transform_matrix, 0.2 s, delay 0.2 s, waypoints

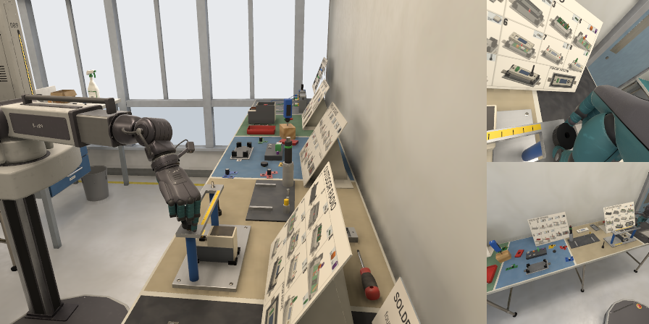R 676 -271 170, -1 2 -100, 71 -70 -2, 9, tips 15 26 121, 15 67 123, 7 32 75, -8 28 68, -17 30 59. Base. Camera 914 -994 587, -14 93 -34, 99 13 -3
matrix: 0.702 0.712 -0.008 0.676 0.712 -0.702 0.019 -0.271 0.008 -0.019 -1.000 0.170; gripper: 0.009; thumb: 0.015 0.026 0.121; index: 0.015 0.067 0.123; middle: 0.007 0.032 0.075; ring: -0.008 0.028 0.068; little: -0.017 0.030 0.059
base: 0.000 0.000 0.000

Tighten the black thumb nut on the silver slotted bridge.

matrix: 0.994 -0.106 -0.010 0.676 -0.106 -0.994 0.007 -0.271 -0.011 -0.006 -1.000 0.170; gripper: 0.000; thumb: 0.017 0.038 0.118; index: 0.017 0.054 0.121; middle: 0.007 0.032 0.070; ring: -0.008 0.029 0.065; little: -0.016 0.031 0.057
